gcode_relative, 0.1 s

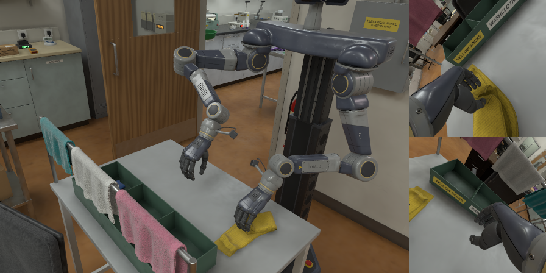R 511 -89 154, 0 0 -100, 100 4 0, 34, tips 14 23 125, 21 71 126, 4 72 125, -12 72 122, -28 74 109. L 458 117 37, 0 0 -100, -98 20 0, 32, tips 15 -23 124, 21 -71 125, 4 -71 125, -12 -71 121, -28 -73 109. Base. Camera 1141 589 794, -62 -63 -46, -73 68 4

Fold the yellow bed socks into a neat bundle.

T1 G91 G1 X0.0 Y0.0 Z0.0 A0.0 B0.0 C0.0 S34.2
T2 G91 G1 X1.0 Y-0.9 Z6.9 A0.0 B0.0 C0.0 S41.2
